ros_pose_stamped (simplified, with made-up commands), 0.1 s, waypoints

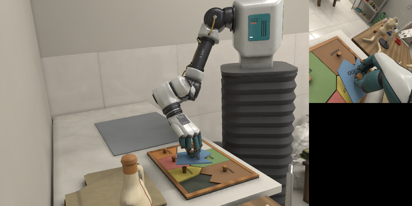R 476 -270 86, -3 4 -100, 68 73 1, 7, tips 15 34 124, 24 57 125, 6 56 126, -10 42 60, -22 40 54. Base. Camera 1309 -181 483, -94 -23 -25, -22 97 -8
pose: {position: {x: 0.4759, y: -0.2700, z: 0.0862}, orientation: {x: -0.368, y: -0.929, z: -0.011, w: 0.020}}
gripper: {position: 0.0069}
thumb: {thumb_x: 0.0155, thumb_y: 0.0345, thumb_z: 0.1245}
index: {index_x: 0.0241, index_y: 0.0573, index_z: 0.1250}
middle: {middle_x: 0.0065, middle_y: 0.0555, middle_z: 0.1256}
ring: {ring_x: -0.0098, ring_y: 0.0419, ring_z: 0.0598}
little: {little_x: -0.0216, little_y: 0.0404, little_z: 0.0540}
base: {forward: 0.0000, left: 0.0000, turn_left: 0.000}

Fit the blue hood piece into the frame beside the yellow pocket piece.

pose: {position: {x: 0.5008, y: -0.2632, z: 0.0855}, orientation: {x: -0.282, y: -0.959, z: -0.010, w: 0.021}}
gripper: {position: 0.0000}
thumb: {thumb_x: 0.0160, thumb_y: 0.0389, thumb_z: 0.1227}
index: {index_x: 0.0239, index_y: 0.0564, index_z: 0.1246}
middle: {middle_x: 0.0063, middle_y: 0.0525, middle_z: 0.1243}
ring: {ring_x: -0.0099, ring_y: 0.0420, ring_z: 0.0597}
little: {little_x: -0.0209, little_y: 0.0405, little_z: 0.0548}
base: {forward: 0.0002, left: 0.0002, turn_left: 0.001}
